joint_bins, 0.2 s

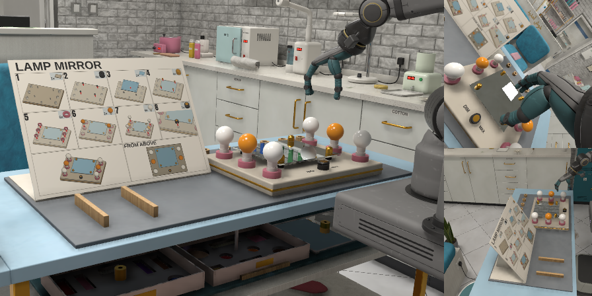R joints 133 36 146 136 -29 39 15, 376 41 1058, 1 0 -100, 97 23 1, 60, tips 13 3 105, 20 75 105, 5 76 105. Torso joints 539. Base. Camera -549 951 1234, 80 -55 -24, -56 -83 4

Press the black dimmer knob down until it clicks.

115 133 123 127 110 137 150 193 128 128 128 128 128 128 128 128 128 128 128 128 128
